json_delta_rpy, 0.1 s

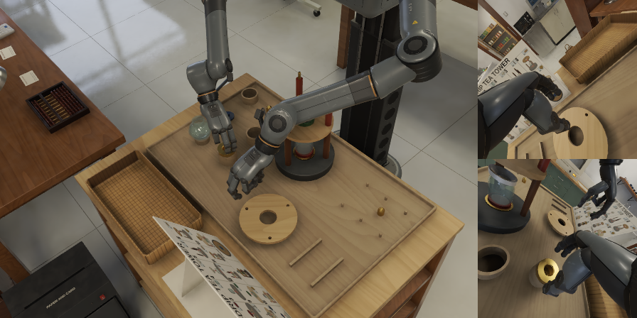R 614 39 101, 1 2 -100, 25 97 2, 71, tips 17 3 124, 28 91 125, 6 90 125, -13 40 67. L 693 274 167, 0 1 -100, -100 3 0, 57, tips 17 -10 124, 27 -84 125, 6 -84 125, -13 -40 67. Base. Camera 1092 943 1173, -33 -57 -75, -81 58 -9

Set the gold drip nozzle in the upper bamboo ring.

{"right": {"grip": 0.75}, "left": {"position": {"x": 2.1, "y": 1.4, "z": -13.7}, "rotation": {"roll": 0.1, "pitch": 0.0, "yaw": -4.0}, "grip": 0.79}}
